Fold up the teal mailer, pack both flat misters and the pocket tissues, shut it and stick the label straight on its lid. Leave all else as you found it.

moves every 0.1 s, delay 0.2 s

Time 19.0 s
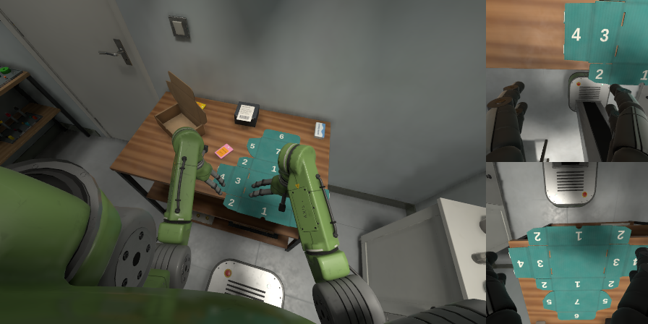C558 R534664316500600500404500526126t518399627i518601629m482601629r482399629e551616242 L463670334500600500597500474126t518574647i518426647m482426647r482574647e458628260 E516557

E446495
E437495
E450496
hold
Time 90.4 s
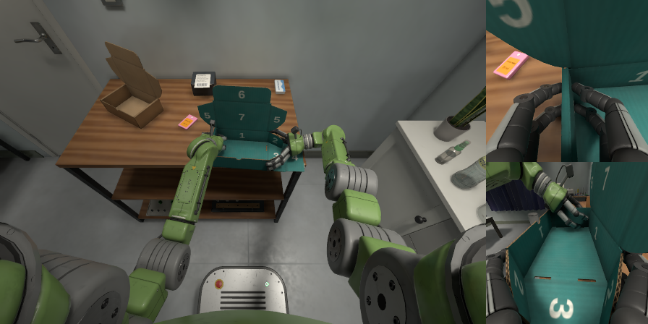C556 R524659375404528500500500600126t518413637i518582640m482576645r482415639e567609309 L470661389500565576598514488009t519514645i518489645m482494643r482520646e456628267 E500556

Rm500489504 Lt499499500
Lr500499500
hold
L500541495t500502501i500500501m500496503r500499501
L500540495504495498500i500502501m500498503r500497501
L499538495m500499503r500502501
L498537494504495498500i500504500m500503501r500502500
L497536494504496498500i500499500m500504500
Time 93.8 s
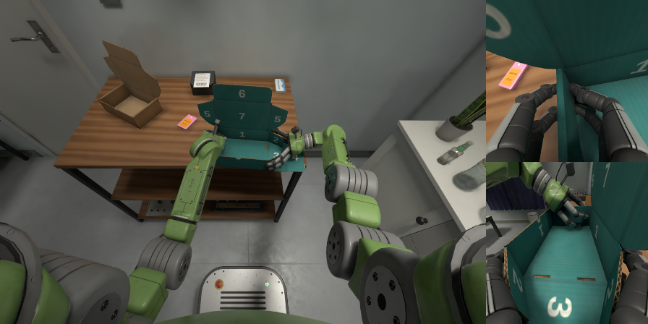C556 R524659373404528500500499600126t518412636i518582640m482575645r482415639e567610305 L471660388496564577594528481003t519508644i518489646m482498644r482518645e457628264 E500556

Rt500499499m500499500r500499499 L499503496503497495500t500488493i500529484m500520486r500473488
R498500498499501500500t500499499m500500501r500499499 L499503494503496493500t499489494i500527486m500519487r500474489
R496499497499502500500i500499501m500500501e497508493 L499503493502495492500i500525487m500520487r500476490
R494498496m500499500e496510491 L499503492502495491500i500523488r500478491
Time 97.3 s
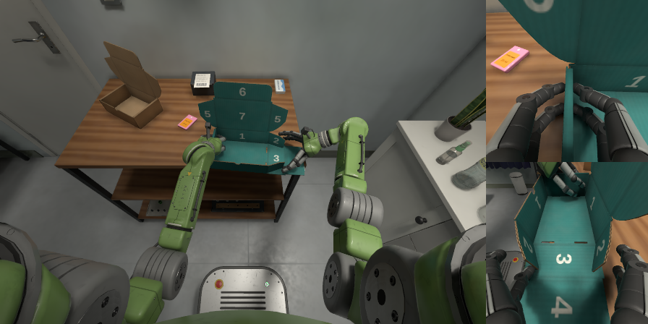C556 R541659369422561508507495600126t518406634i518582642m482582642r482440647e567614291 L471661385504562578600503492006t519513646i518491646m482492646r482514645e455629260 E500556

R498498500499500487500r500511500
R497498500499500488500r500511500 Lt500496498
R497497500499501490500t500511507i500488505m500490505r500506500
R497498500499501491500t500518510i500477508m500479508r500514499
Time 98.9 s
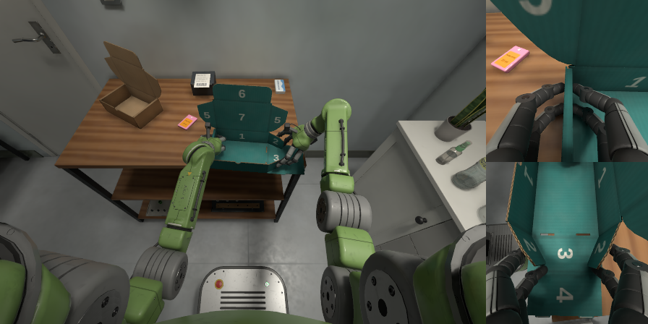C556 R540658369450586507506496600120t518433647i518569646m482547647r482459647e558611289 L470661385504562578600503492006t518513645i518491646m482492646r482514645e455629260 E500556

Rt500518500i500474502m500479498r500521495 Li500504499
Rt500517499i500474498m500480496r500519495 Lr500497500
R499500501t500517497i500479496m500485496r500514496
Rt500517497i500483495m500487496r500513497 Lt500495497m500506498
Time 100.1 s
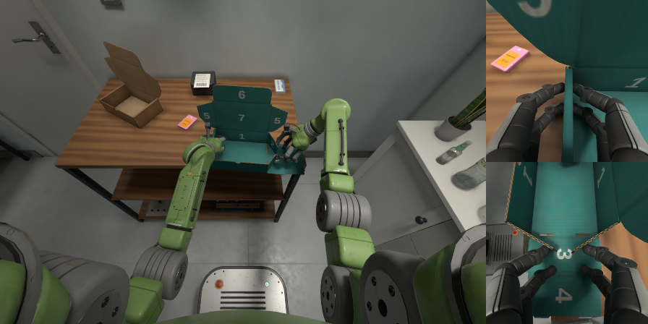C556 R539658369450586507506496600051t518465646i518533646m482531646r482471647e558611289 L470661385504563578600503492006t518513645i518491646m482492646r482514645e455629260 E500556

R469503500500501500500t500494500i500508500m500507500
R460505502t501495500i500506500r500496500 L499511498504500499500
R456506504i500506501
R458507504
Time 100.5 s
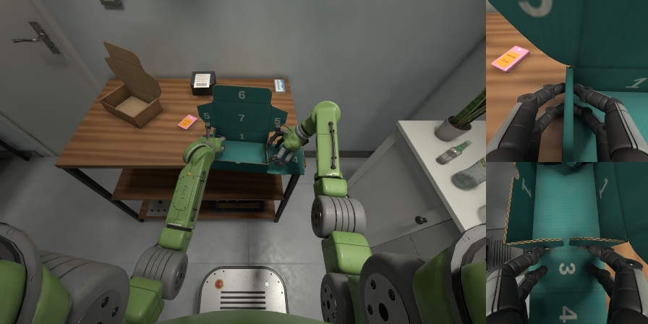C556 R530659369450586508509496599067t518458646i518541646m482542647r482458647e555613287 L470661385504562578600503493004t518513645i518493646m482493646r482513645e455629260 E500556

R466505503
R481502501
R496499500
R514496499i500500499
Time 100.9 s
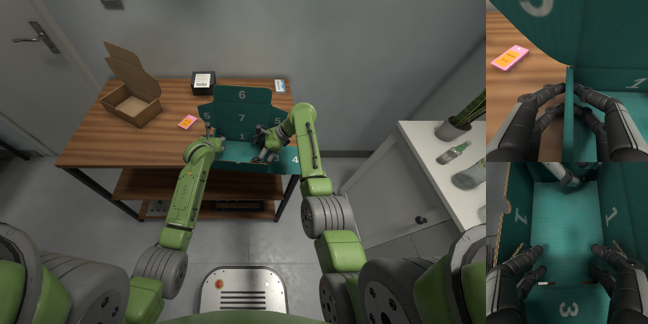C556 R515661370450586508509496599073t519456646i518545647m482543647r482458647e550614288 L471661385504563578600502493004t518513645i518493646m482493646r482513645e455629260 E500556

R529494497
R543493495i500499500
R550493494t499500500
R553495491t499501500e519499496
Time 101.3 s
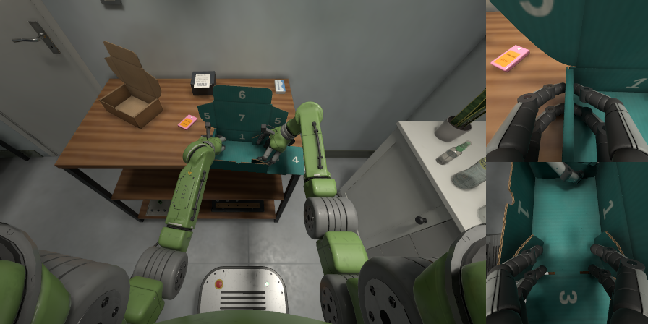C556 R522660369450586508509496599072t519456646i518544646m482543647r482457647e551613287 L471661385504563578600502493004t518513645i518493646m482493646r482513645e455629260 E500556

R552495489500500497500t500501500i500499500e516500495
R549494487499501488500
R545493484500503479500
R541499476503506474500
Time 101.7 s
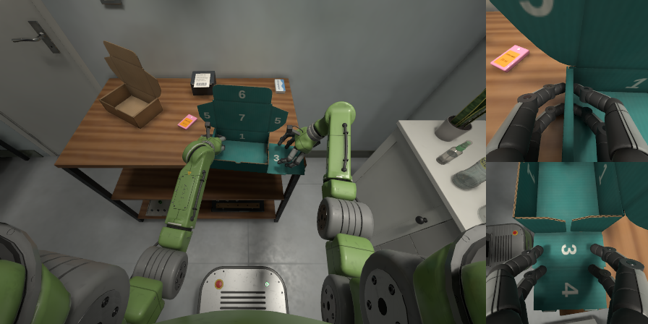C556 R544657365453588509510495599071t518456646i518544647m482543647r482457647e558613285 L470660385504563578600502493004t518513645i518493646m482493646r482513645e455629261 E500556

R533503473506507475500
R518503482504504484500
R506501494
hold
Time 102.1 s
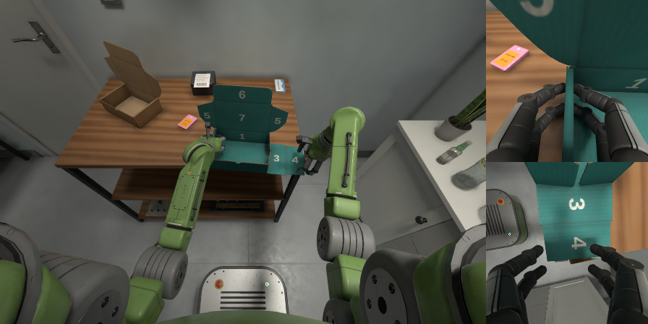C556 R561657357484597517515486598071t519456646i518544647m482543647r482457647e557615275 L471660385504563578600502493004t518513645i518493646m482493646r482513645e455629261 E500556

hold
hold
R502511492505503492500
R505521485509506486500
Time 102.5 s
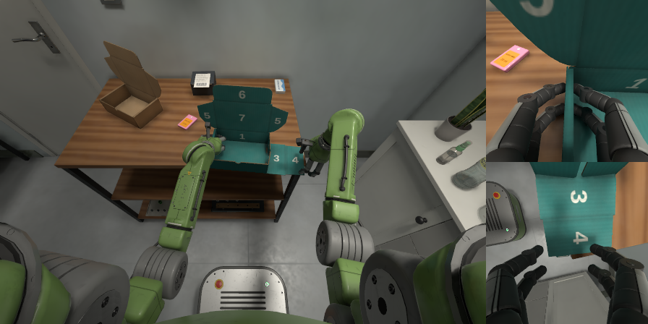C556 R562658356486598517514485598071t519456646i518544647m482543647r482457647e556616273 L471660385504563578600502493004t518513645i518493646m482493646r482513645e455629261 E500556

R503525485513506486500
R500520492515504490500
R500513501512502494500
R501506510509501497500
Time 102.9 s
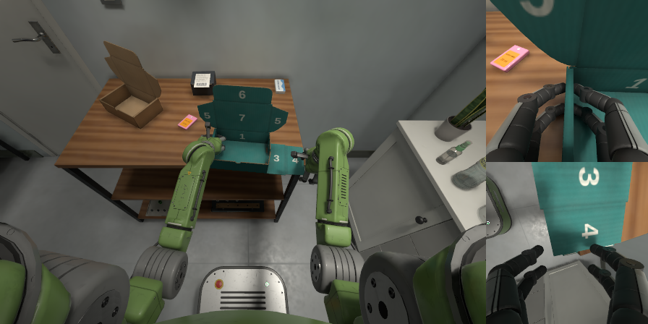C556 R564665352503595531517469594071t519456646i518543647m482543647r482457647e553624262 L471660385504563578600502493004t518513645i518493646m482493646r482513645e455629261 E500556

R501501516506501498500
R501497517504500499500
R501489511502498503500
R502482504502497508500
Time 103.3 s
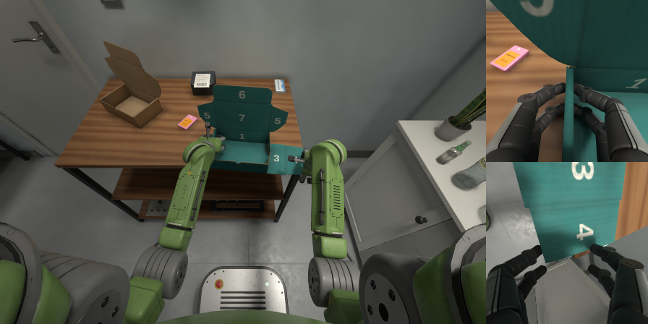C556 R564667357508591541517458589071t519456646i518543647m482543647r482457647e552628256 L471660385504563578600502493004t518513645i518493646m482493646r482513645e455629261 E500556

R502474501503496514500t500502500
R500471500504495519500
R498472501503495521500
R495474502501496522500e510492511
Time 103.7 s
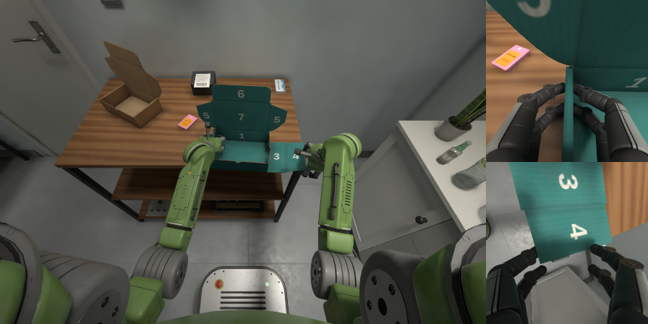C556 R565659359493589545519457588072t519456646i518543647m482543647r482457647e554626259 L470660385504563578600502493004t518513645i518493646m482493646r482513645e455629261 E500556

R491477503499497523500t499503500
R488480504497497524500
R486483508493499525500
R484487512488501527500
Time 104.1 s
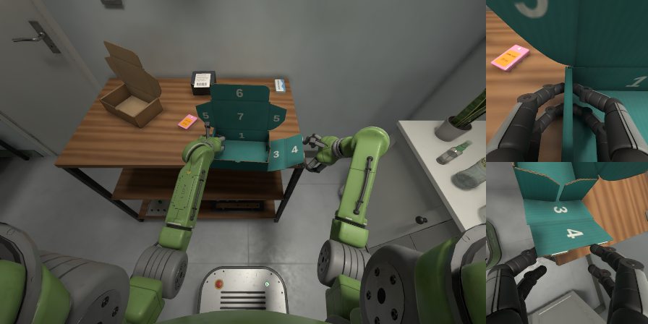C556 R561649360464582545527463589071t518456646i518543647m482543647r482457647e558623263 L470660385504563578600502493004t518512645i518492646m482493646r482513645e455629261 E500556

R480491512482503530500t501503500
R474496510477504533500
R467499506474508534500
R461502504473513534500t501500500 L499510498
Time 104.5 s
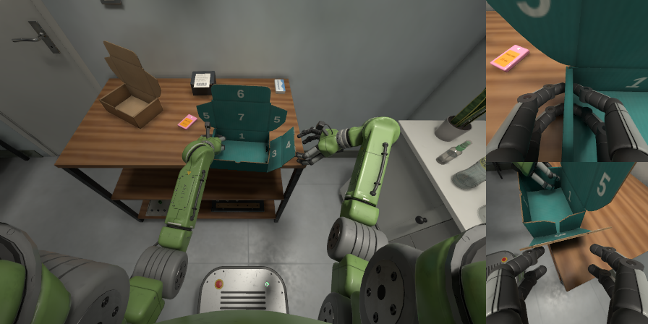C556 R553644363434569531538495592069t518458646i518543647m482543647r482457647e563615273 L470660385504563578600502493004t518512645i518492646m482493646r482513645e455629261 E500556

R457502509478523536500
R459500516484531536500t500499501
R467502516487524523500t500498501
R475507512488512509500
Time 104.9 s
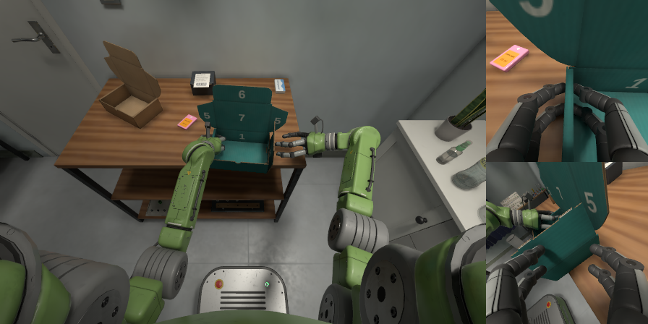C556 R536643367413538531547547574068t519459646i518543647m482543647r482457647e564613277 L470660385504563577600502492004t518513645i518493646m482493646r482513645e455629260 E500556

R479510512490508498500t500499499
R482513511492511491500
R485512508495514484500
R488510504497516482500
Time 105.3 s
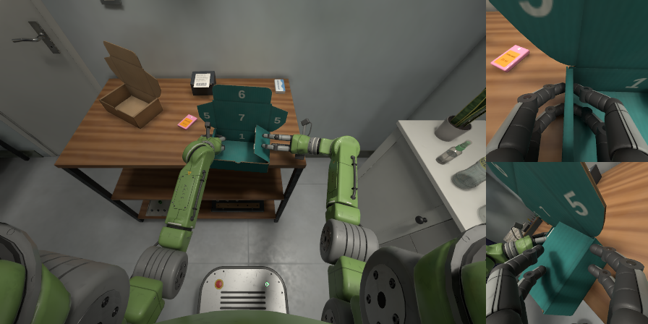C556 R526646373416535542554564555070t519457647i518543647m482543647r482456646e559617273 L470660385504563578600503493004t518513645i518493646m482493646r482513645e455629261 E500556

R493505502499511487500
hold
Rr500502500
R499502500
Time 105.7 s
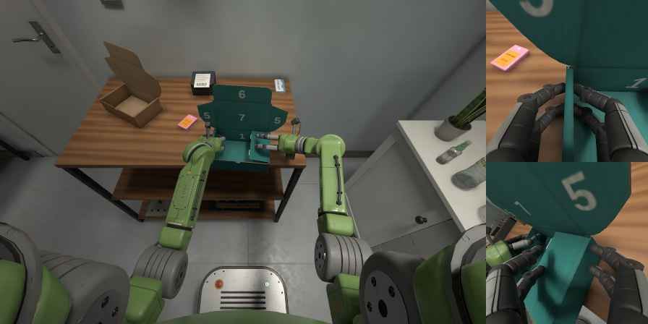C556 R523649375432551553573554541070t519457646i518543647m482543647r482455646e554616266 L471660385504563578600502493004t518513645i518493646m482493646r482513645e455629261 E500556

R499502500501501498500t500503500i500497500r500504500
R497503502502505494500t500505500i500495500r500505500
R495505504503510489500t500505500i500495500r500501500
R495507504505514484500t500505500i500501500
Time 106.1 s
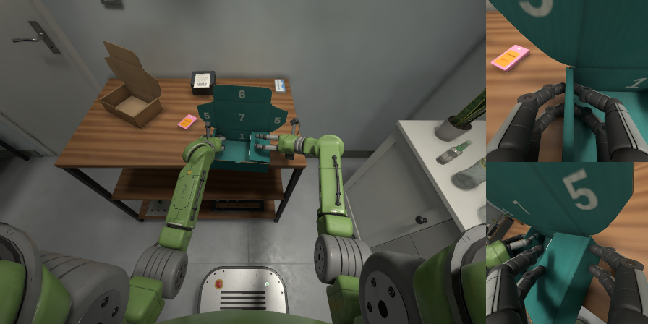C556 R523650375434552554575552541068t519459646i518542647m482543647r482455646e554616265 L470660385504563578600502493004t518513645i518493646m482493646r482513645e455629261 E500556

R495508504506517481500t500505500i500502500
R496509504504521479500t500505500e492505483 Le498505491
R497507506502524478500t500505500e491506494
R498507506500525478500t500505500e489503506
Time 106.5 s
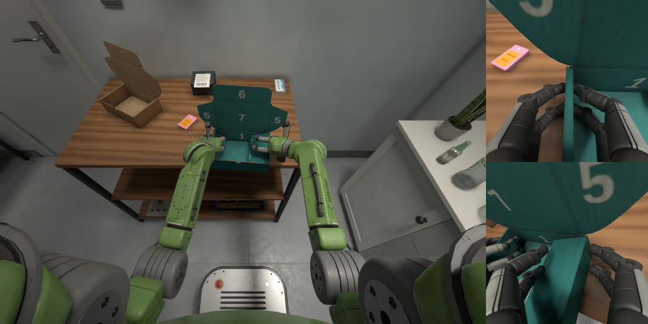C556 R522653377460560569591531526060t519465646i518542647m482543647r482455646e551617258 L470660385504563578600502493004t518513645i518493646m482493646r482513645e455629261 E500556

R500506506499523479500t500504500r500501500e487500515 Le498505491
R503506503499515486500t500504500
R505507501500507494500t500505500
R507508499
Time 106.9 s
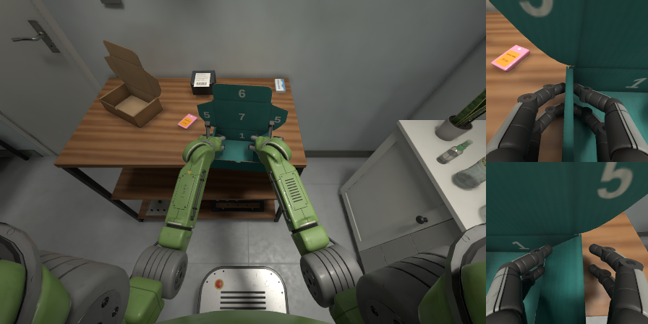C556 R523655380502566575600503494055t519471646i518542646m482543647r482454646e547617259 L471660385504563578600502493004t518513645i518493646m482493646r482513645e455628261 E500556

R507507499t500504500r500501500
R507506499t500504500r500501501
R505504499t499500500i500499500
R503502500t500509498i500486499m500486499r500515500
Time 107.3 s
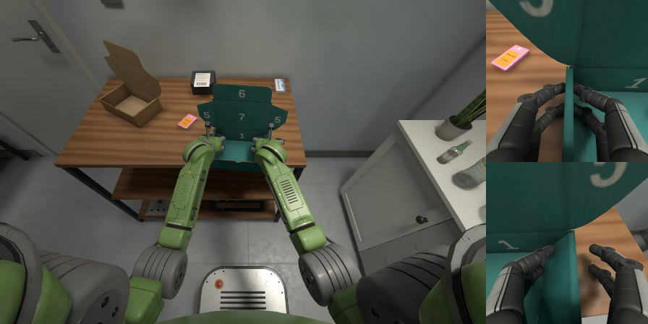C556 R525658379506566575600501491051t519475647i518542646m482543647r482454646e546618260 L471660385504563578600502493004t518513645i518493646m482493646r482513645e455628261 E500556

R501500501t500518494i500473495m500473495r500528496
Rt500524490i500466491m500466491r500535491
Ri500477493m500476493r500524494
Rt500521492i500481493m500480493r500519494
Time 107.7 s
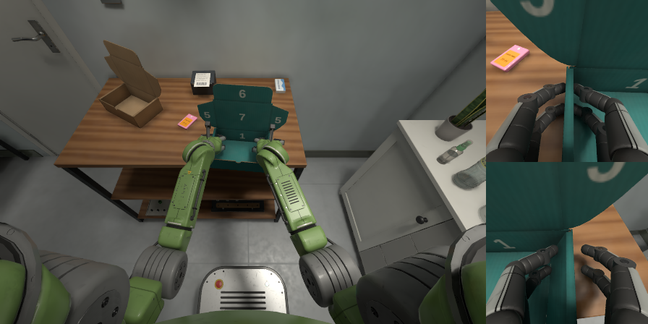C556 R526659379506566575600501491024t519484644i518524644m482525644r482472645e547618259 L471660385504563578600502493004t518513645i518493646m482493646r482513645e455628261 E500556

R501498500m500484495r500517496
Rt500519493m500484494r500516495
Ri500481492m500483493
Rt500521489i500476489m500478490r500519492
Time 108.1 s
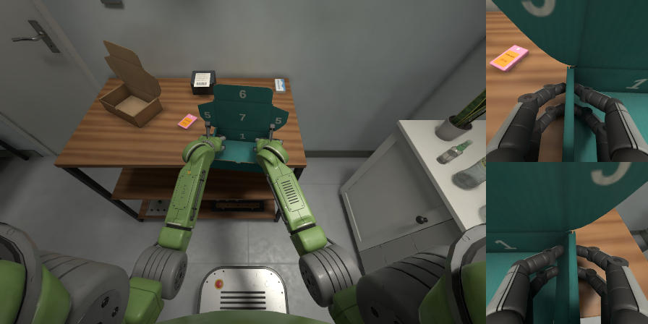C556 R526659379506566575600501492012t519490644i518518643m482517643r482480644e547618259 L471660385505563578600502492004t518513645i518493645m482493646r482513645e455628261 E500556

R502499501500501503500t500523488i500474487m500476488r500522491
R502498501500501506500i500473487m500475488
R502497500500501508500i500474487
R502497500501500509500m500475487
R501497501501500510500t500523487r500516493
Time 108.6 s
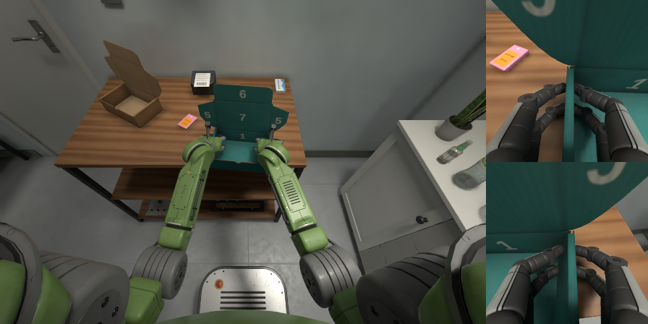C556 R526659379504566575600504491011t519490645i518516643m482517643r482481644e547618259 L471660385505563578600502492004t518513645i518493645m482493646r482513645e455628261 E500556

R501497501501501510500m500475487r500510496
R500496500501501509500r500502500
R499497500501501507500t500521488i500481489r500498501
hold
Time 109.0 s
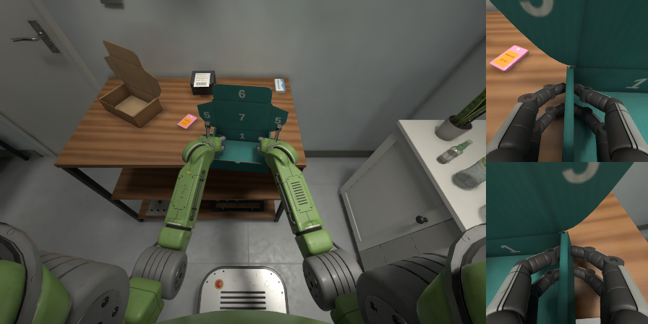C556 R527658379495565575598516492003t518492644i518511642m482515642r482494640e548619257 L471660385505563578600502492004t518513645i518493646m482493646r482513645e455628261 E500556

hold
R498500501499501495500i500483491m500476488r500513493
R497501501499501489500t501516492i500490495m500483492r500506496
R497501500499502486500t501512495i500495497m500488495r500499500
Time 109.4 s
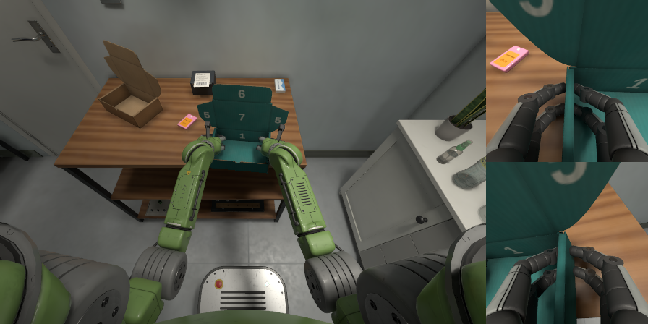C556 R527658379492565576597521493003t518491644i518510641m482515642r482492641e548619257 L471659385505562578600502492004t518513645i518493646m482493646r482513645e455628260 E500556

R497502500499502487500t501508497i500496498m500492497r500495502
R498501500499501491500t500506498i500497498m500495498r500493502
Rt500504498i500497498m500496498r500493502
Rt500507499i500491498m500492498r500500501
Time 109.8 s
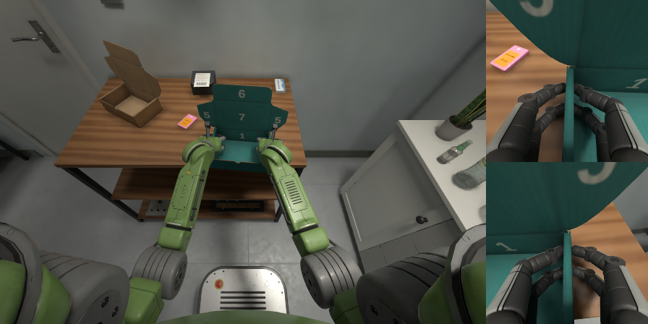C556 R527658379504566575600503491005t519493644i518514642m482514642r482492641e547618259 L471660385505563578600502492004t518513645i518493646m482493646r482513645e455628261 E500556

Rt500508499i500492498m500493498r500501500
Rt500507499r500501500
hold
Rt500506498i500493498m500494498r500499501 Lt500489495i500518490m500518490r500482492
